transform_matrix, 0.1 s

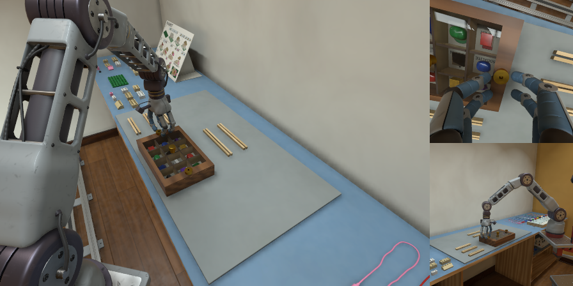R 926 38 840, -1 0 -100, 53 85 0, 34, tips 18 -25 147, 18 25 146, -18 25 146, -18 -24 147. Base. Camera 204 -323 1402, 76 15 -63, 19 -98 0
matrix: -0.848 0.531 -0.007 0.926 0.531 0.848 0.002 0.038 0.007 -0.002 -1.000 0.840; gripper: 0.034; thumb: 0.018 -0.025 0.147; index: 0.018 0.025 0.146; middle: -0.018 0.025 0.146; ring: -0.018 -0.024 0.147
base: 0.000 0.000 0.000

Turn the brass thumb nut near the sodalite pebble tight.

matrix: -0.998 0.062 -0.006 0.930 0.062 0.998 0.007 0.047 0.007 0.006 -1.000 0.840; ring: -0.018 -0.025 0.147
